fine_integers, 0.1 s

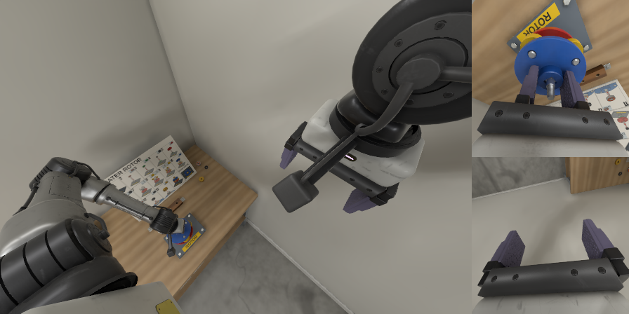R 379 27 742, 0 0 -100, 0 100 0, 94. L 132 340 148, 0 0 -100, -71 70 0, 38. Base. Camera 213 47 960, 41 37 -83, 67 -74 0
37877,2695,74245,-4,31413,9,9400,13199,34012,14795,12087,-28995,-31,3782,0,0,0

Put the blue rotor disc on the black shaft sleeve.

37878,2688,74244,-7,31414,15,9400,13183,34006,14825,12086,-28988,-46,4811,-13,1,0
